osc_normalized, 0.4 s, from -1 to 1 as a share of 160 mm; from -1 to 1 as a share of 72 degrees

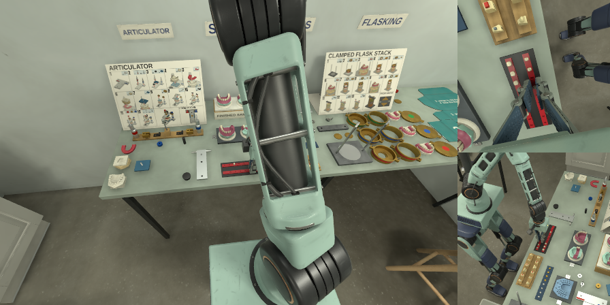R 405 -18 28, 1 0 -100, -100 -1 -1, 11. Base. Camera -6 127 674, 61 -7 -79, -11 -99 0

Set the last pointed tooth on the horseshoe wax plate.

[0.000, 0.000, 0.000, 0.000, 0.000, 0.000, 0.88, 0.000, 0.000, 0.000]
